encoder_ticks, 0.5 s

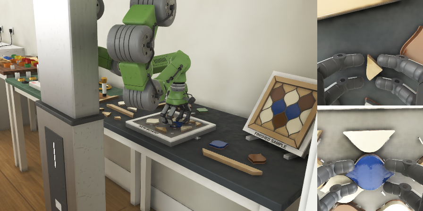R joints -22 -54 66 94 130 134 -29, 303 -105 26, 0 1 -100, -100 -2 0, 38, tips 19 -28 131, 18 27 131, -18 26 131, -18 -27 131. L joints -14 -8 63 43 138 121 -41, 510 88 4, 0 0 -100, 97 -24 0, 16, tips 18 17 131, 18 -16 130, -18 -16 130, -18 16 130. Torso joints 748. Base. Camera -559 -920 463, 65 70 -29, 74 -68 3
1792,1438,2797,3117,3532,3575,1723,38,19,-28,131,18,27,131,-18,26,131,-18,-27,131,1885,1959,2762,2537,3621,3425,1581,16,18,17,131,18,-16,130,-18,-16,130,-18,16,130,748,0,0,2048

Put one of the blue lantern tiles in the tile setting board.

1791,1439,2796,3117,3532,3575,1725,41,19,-30,131,18,29,131,-18,28,131,-18,-29,131,1885,1959,2762,2537,3622,3425,1581,2,18,8,131,18,-8,131,-18,-8,131,-18,8,130,748,0,0,2048
